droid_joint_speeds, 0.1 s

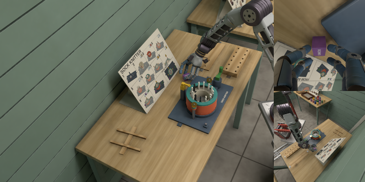R joints 54 36 109 60 39 149, 763 -382 38, 55 18 -82, -31 95 0, 38, tips 19 -27 147, 18 27 146, -18 27 147, -18 -27 147. Torso joints 312. Camera 1029 940 1335, 2 -69 -72, -99 8 -10

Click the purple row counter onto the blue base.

[0.00, 0.01, -0.01, 0.00, 0.00, 0.00, 0.70, 0.000, 0.000, 0.000, 0.000, 0.000, 0.000, 0.000, 0.000, 0.000, 0.000, 0.000, 0.000, 0.000]
